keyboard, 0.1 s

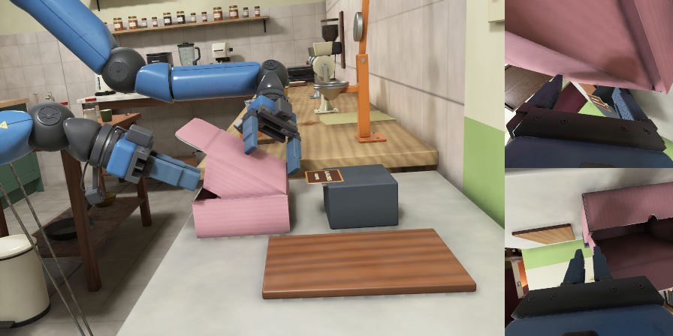R -115 185 704, 88 47 11, -11 -3 99, 20. L 21 196 847, -7 62 -78, 75 55 37, 94. Base. Camera 293, -2 25 97, 100 9 0

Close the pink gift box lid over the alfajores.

R> a1 r1 s3 k1 q3 j1 L> f1 w1 l1
